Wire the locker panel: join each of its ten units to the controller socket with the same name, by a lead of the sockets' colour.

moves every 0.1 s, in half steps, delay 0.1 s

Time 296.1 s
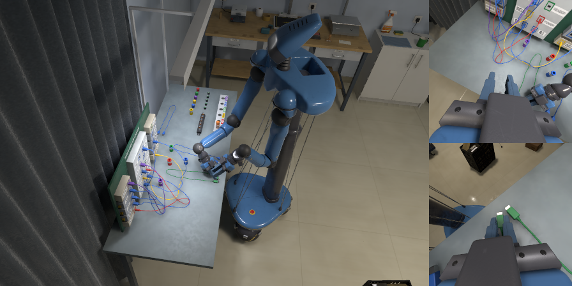C545 R523919585555571455437500423015e550861663 L516861546431570485480501598025e605874587

R499450498493502490500
R499424496491502484500
R499400496488500481500
R497386497485500479500
R491376498485500479500
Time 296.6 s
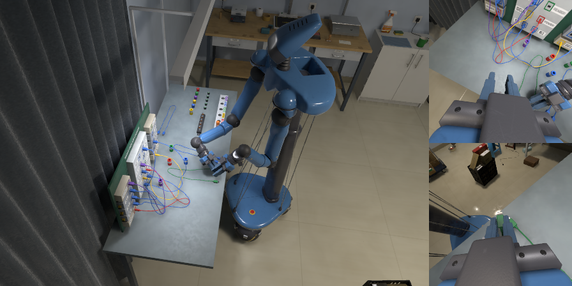C545 R523899585562559449436502423015e549861665 L516861546431570485480501598025e605874587

R489368499484500482500
R489364499485500484500
R489366499485500484500
R489366499485500486500
R489364499484500490500
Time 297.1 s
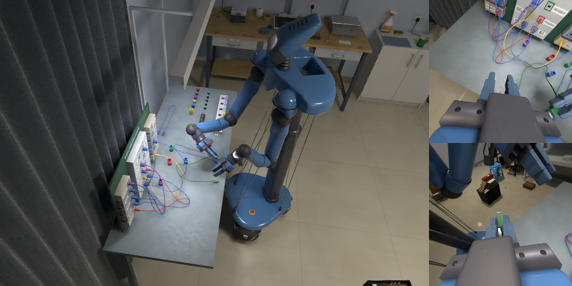C545 R520863584570541441435501424015e543858664 L516861546431570485480501598025e605874587

R489366499487500491500
R489368497489502491500
R489368497489502491500
R489368497489502493500 L500500500502500499506
R487368498490504495500 L502506501508496500500
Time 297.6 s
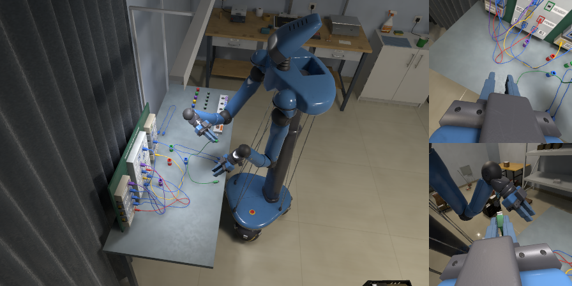C545 R517827584572529437434498425015e534850660 L516861546431571485480500598025e605874587

R485370498492506494500 L503514503516490497500
R485374498494506495500 L506528505532484495500
R486380496494508495500 L509538508548476492500
R484388496494510495500 L511546509557470487500
R484394496494510495500 L512548511561468486500
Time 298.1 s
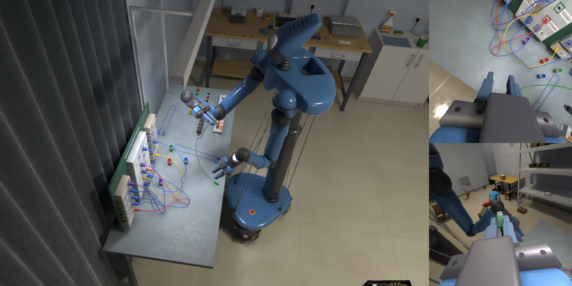C545 R513793583569522431430496429015e523836655 L517868547436577497465474590031e604874587

R484402496496510495500 L510550512562466483500
R484408496496510495500 L510548514561466482500
R487410498496510495500 L510546514559466480500
R489412497496512495500 L508546514558466478500
R489414497494512493500 L507546515560466476500
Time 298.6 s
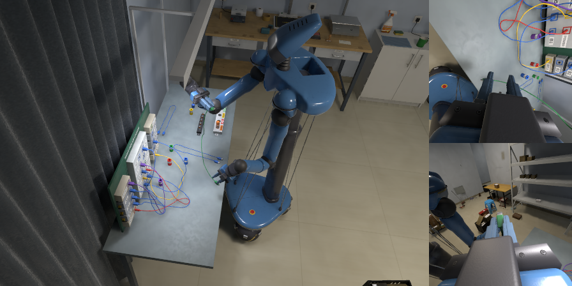C545 R509766583563517424423497436015e514821652 L520882551447581524434442547031e602874584

R491414498494512493500 L507546515559466474500
R493418498496510495500 L505544515559466474500
R495426497496508495500 L503542516556466473500
R496438499496508495500 L501542516556466471500
R498452501497506497500 L499540517556468471500
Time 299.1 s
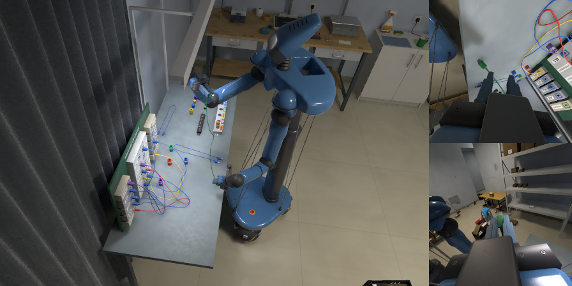C545 R507743582555511417417499444015e509806651 L521895556455571554412455485031e600873581

R500468500497504497500 L497538518556468471500
R500482500 L495534518552470472500
R500496500 L494530516545474476500
R500508500 L495524512535480479500
R501520502 L496514507525486486500
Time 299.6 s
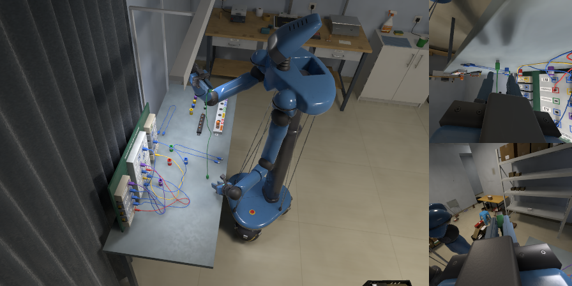C545 R506739582554509416416500446015e508804650 L520904560454554570413490451031e599873579

R502522501 L497508505514492492500
R501514502
R500504500
L501498502500500500500
R502500499
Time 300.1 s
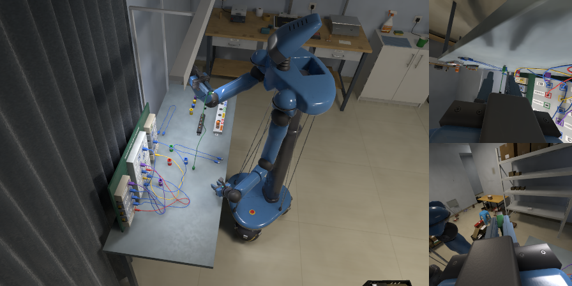C545 R506743582554509416416500446015e509807651 L519905561453550573416500446031e598873579

L500500500
hold
hold
hold
L501498498
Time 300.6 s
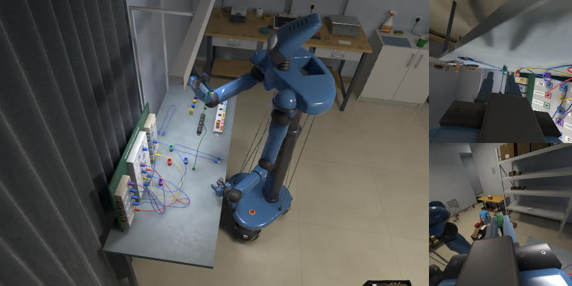C545 R506743582554509416416500446015e509807651 L519905561453550573416500446031e598873579

hold
hold
hold
hold
hold
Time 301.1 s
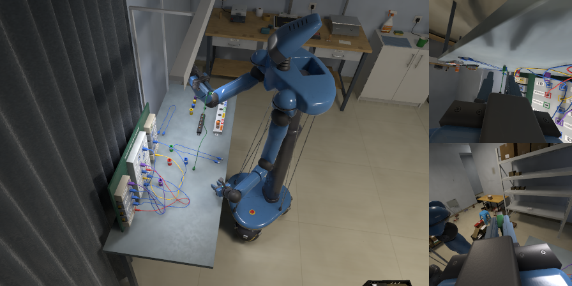C545 R506743582554509416416500446015e509807651 L519905560453550573416500446031e598873579

hold
hold
hold
hold
hold
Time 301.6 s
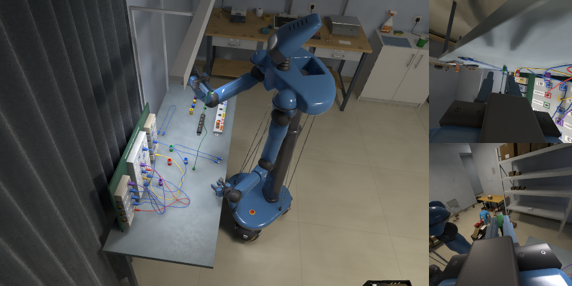C545 R506743582554509416416500446015e509807651 L519905560453550573416500446031e598873579

L491504511
L480508523
L464516540
L450522555
L440526564501498502500
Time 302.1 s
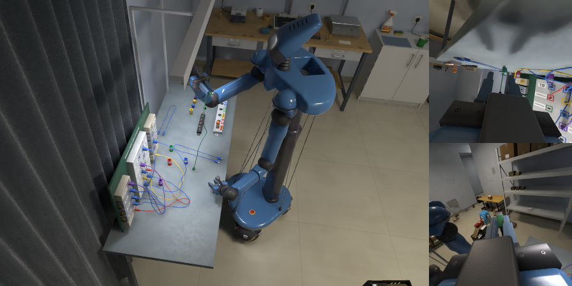C545 R506743582554509416416500446015e509807651 L512909569454550573416500446031e597873580

L437526567
L437524567498496501500
L439522567
L442518565496496499500
L448514562
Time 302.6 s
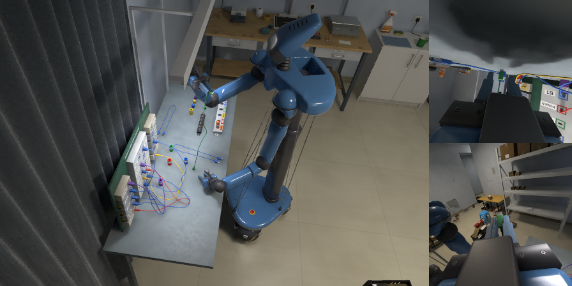C545 R506743582554509416416500446015e509807651 L497915585452551572417499445031e594873581

L455508553498496501500
L461502545
L472498538
L480496529
L487496519
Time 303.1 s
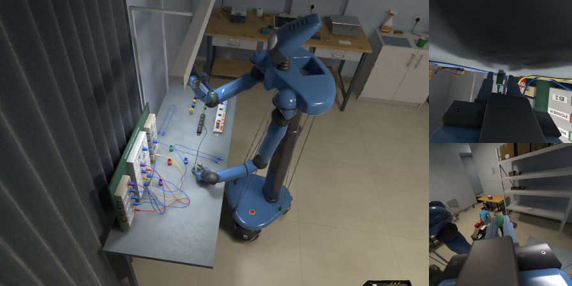C545 R506743582554509416416500446015e509807651 L486916598451552570418499443031e590872583

L491496511
L495498506
hold
hold
L500498500498500501468
hold
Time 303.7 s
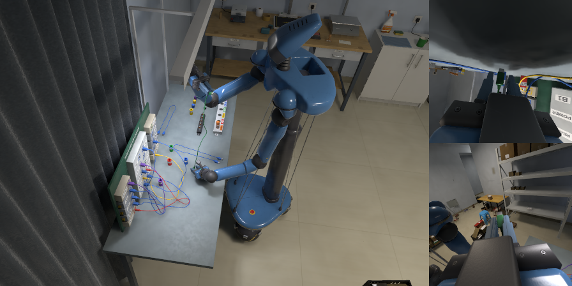C545 R506743582554509416416500446015e509807651 L484916601450552570418499443031e589872583

L502500501500500500500
hold
hold
L500498500
hold
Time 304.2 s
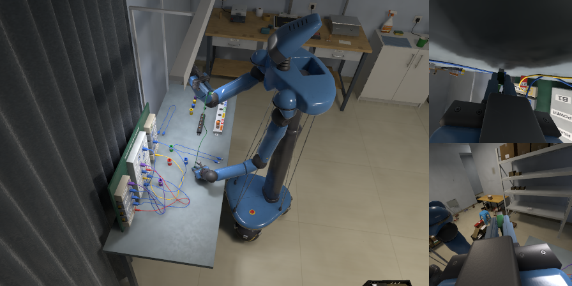C545 R506743582554509416416500446015e509807651 L485916601450552569418498443015e589872583

hold
hold
R495508512502502499500 L499486498501502504500
R489520526504504501500 L498468494500506508500
R476540547508506500500 L496442487500512515500
R466560567512508498500 L496418478498516521500
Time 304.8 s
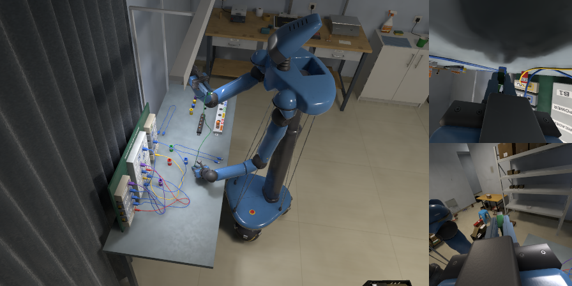C545 R504748587551512415414502449015e508811655 L484909599451549572416493447014e588872583

R459572579514510498500 L495400470496516528500
R459578585518512497500 L495390464495516533500
R459584585519516494500 L497386455491518534500
R460584581519520494500 L500386450486516536500
R460584577519522492500 L501388448482514537500
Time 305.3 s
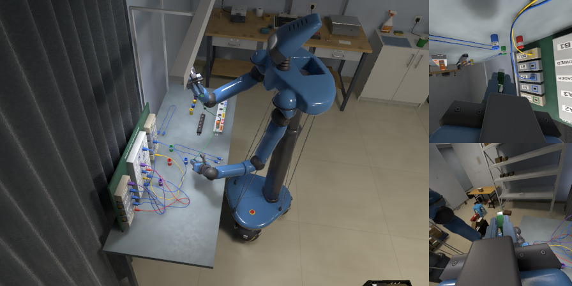C545 R492769610539523411408512463015e507825673 L483879588449540576415463462014e584870578

R461584572520524490500 L500388444478514538500
R461584566519526488500 L497392440472512540500
R461584558521530487500 L492394440467510541500
R458586546523536485500 L488394439460508541500
R452584533524542482500 L480398441453508544500
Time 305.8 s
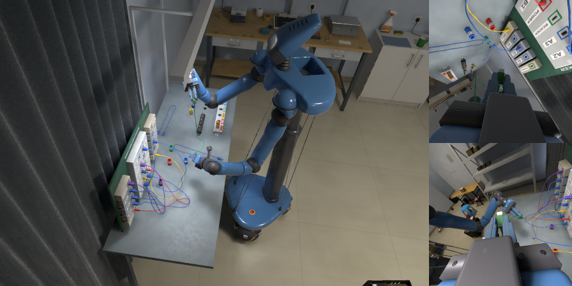C545 R481793627518537409404529493015e514839686 L481849572441540570434426487014e574865568

R447576512526546482500 L463412455446510543500
R440568489526552484500 L447430468441510541500
R432554468525558486500 L431460492438512537500
R425542458526562488500 L422488513438516531500
R420536462525564493500 L423512529440518524500
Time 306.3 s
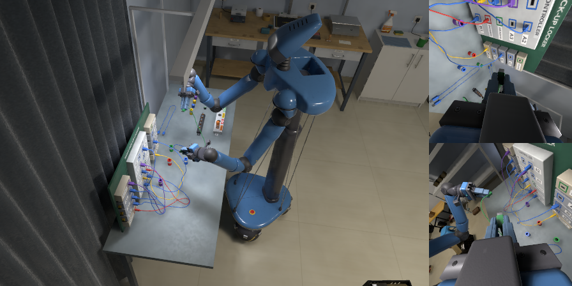C545 R466809625485555418417538541015e518844683 L468834565433550555464413534014e562858563

R419532468524566495500 L429528536443520519500
R424530475524566497500 L433540541443522517500
R430528481523566499500 L437550542444522515500
R434530489523566501500 L439560541443522513500
R441532491524566503500 L438566535443524511500
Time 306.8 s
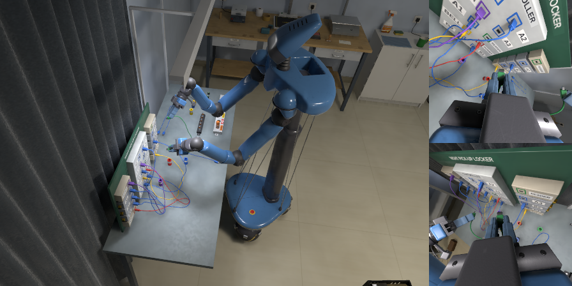C545 R445819618448572454460527588015e520840667 L449844575432563538490441580014e552853571

R450534492528562508500 L431574529440524510500
R457538494529556512500 L425578521440522510500
R461538497524542511500 L426572510448518507500
R466534498517528509500 L433562499460512506500
R472528498510516505500 L446546495473506506500
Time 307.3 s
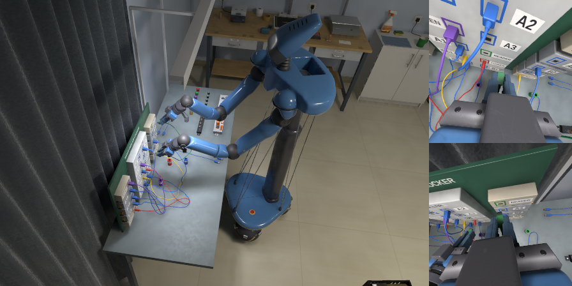C545 R432829618431572502507504600015e524836653 L429862581432571516512489599014e545849580

R479522498505508503500 L460534493485500505500
R485514500 L475522495492498502500
R492508500 L486512496
hold
hold
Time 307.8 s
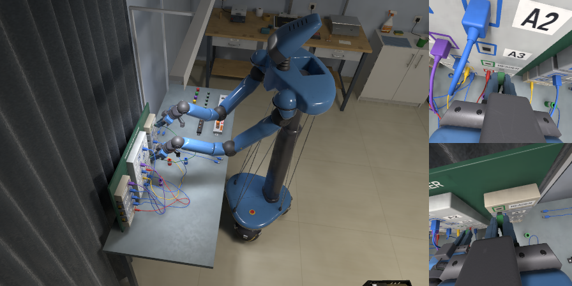C545 R427834618430571509513500599015e524835651 L421869579430571509513500599014e540844582

hold
hold
R500504500 L498504494
R498510499501500502500 L496508487499500498500
R496516499 L496512478
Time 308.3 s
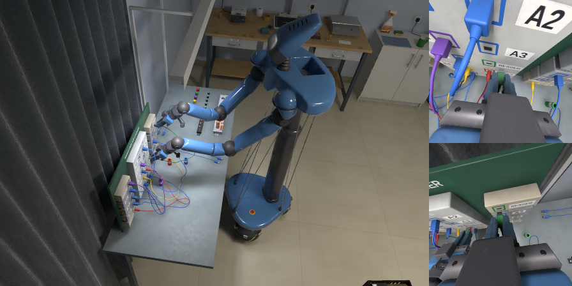C545 R427835618430571509513500599015e524835651 L421870578430571509513500599014e540844582

R496518499 L494512475501500496500
R492518500 L494512473
R487516500 L492508473499500498500
R490510501 L490504482
R494502502501498502500 L492500494
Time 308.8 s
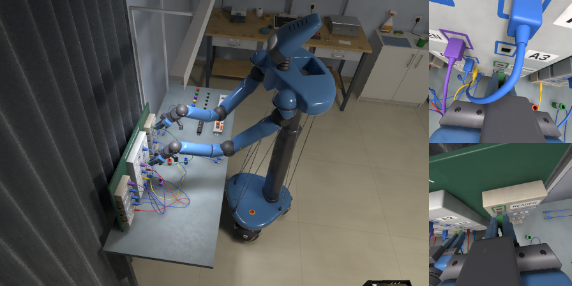C545 R424840617429570509513500599015e524836652 L419872571432573509513500599014e537840578

R496498501 L496500501
R500498500500500500500
hold
hold
R501500502 L500498500
L499498498499498498500
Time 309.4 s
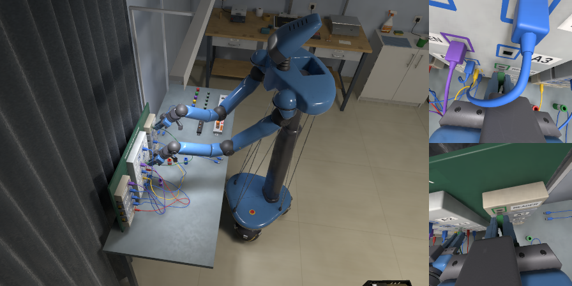C545 R424840617429570509512500599015e524836652 L418873571432573509513500599014e536839578

R496500501 L498498499
R492500502 L494498502
R490498503 L490498503
R490498501 L488500502
R492498500
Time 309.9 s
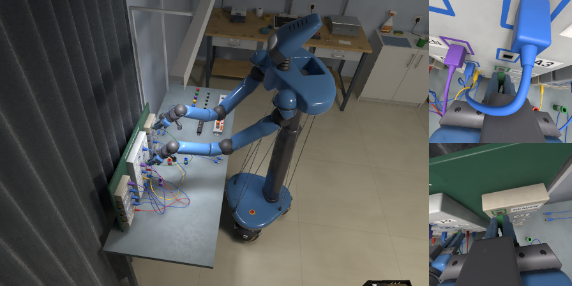C545 R422840618429570509512500599015e523835653 L416873571433574508512500599014e535837578

L494498500
hold
hold
R488498502 L488498502
R482500503501500504500 L482498501499500504500
R478500503 L478498503500500506500
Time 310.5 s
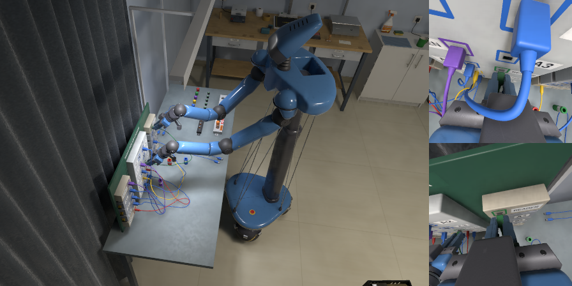C545 R422840618430571509512500599015e522834652 L416873571433574508512500599014e533835578

R474500504500500506500 L473498502
R474500504 L473498502
L475498501500500506500
hold
hold
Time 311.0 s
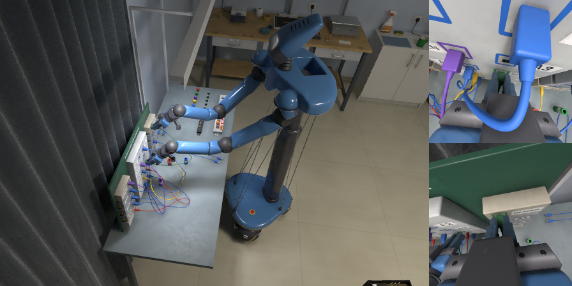C545 R420840618429570509512500599015e522833653 L414873571432573509513500599014e532833578

L484498501
R490498501501500502500 L492498500501500502500
R498498501500500500511 L500498500500500500511
R501498502 L502498499
L500498500500500500500
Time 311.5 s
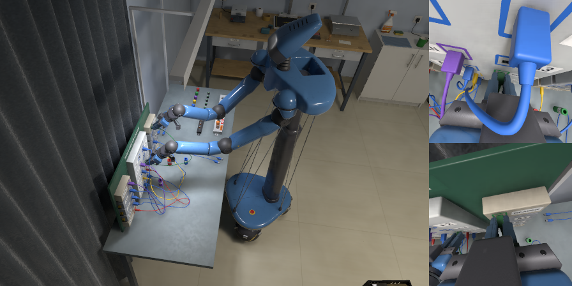C545 R420840618430571509513499599015e522833652 L414873571433574509513500599014e533834578

hold
R500500500
R502500499500500500500
R504498499 L502498499
R512492498 L508494500
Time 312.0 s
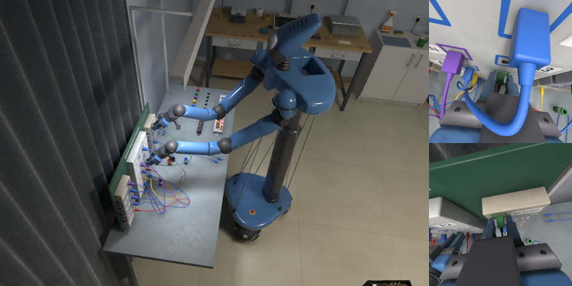C545 R421840618429570509513500599026e522833653 L414872571433573509513500599025e533835578

R526486496499496498500 L516490499
R555478494499488496500 L532484497
R583474492498478492500 L550476493
R606488491500464487500 L568470490502500499500
R617510494506450484508 L581470486502498499500
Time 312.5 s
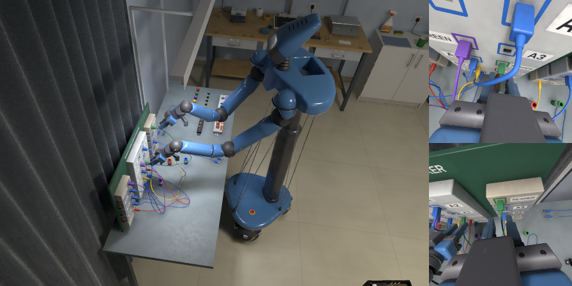C545 R434835616432573500500501600026e526839653 L423868570433574509513500599025e538841578

R620534502509438483500 L593474482502496499500
R613552508511432482500 L599478481502496499500
R606564512512428484500 L606482477502494501500
R598568514512426486500 L611486475501492502500
R594570515509424489500 L615488472501490502500
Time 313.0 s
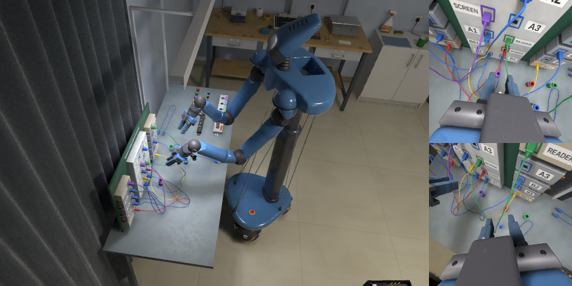C545 R465848618453583471443496582034e538855663 L450862565432573507508498600025e555857577

R592570514506424492500 L616490469501490502500
R590574515502424493500 L615494467501490502500
R588576515500426492500 L614498468501488502500
R586578516494426493500 L614500468501486502500
R586580514490426495500 L614502468501486502500
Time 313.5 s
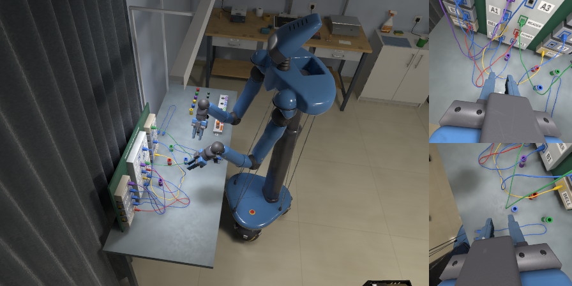C545 R490867621487586452403499524034e552866677 L481860556429571500498498600025e577868578

R588586513488428493500 L613502466500484500500
R586590514483432493500 L609504465498484499500
R580592509481438491500 L593504470498484499500
R570590504479448492500 L573504478499486498500
R552580501482462495500 L549504483499490498500
